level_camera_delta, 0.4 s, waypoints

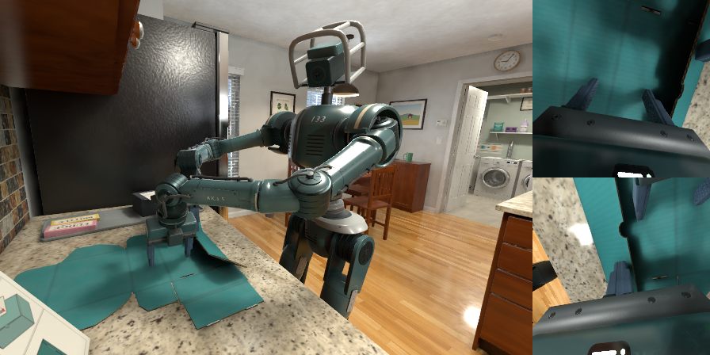R -211 303 702, 9 99 -11, -84 2 -55, 0. L -243 335 585, -19 94 28, 83 0 55, 79. Base. Camera 1266, 1 19 98, 100 -3 0

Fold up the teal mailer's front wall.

R524484532504500504501 L501513501500501499501 B500500500
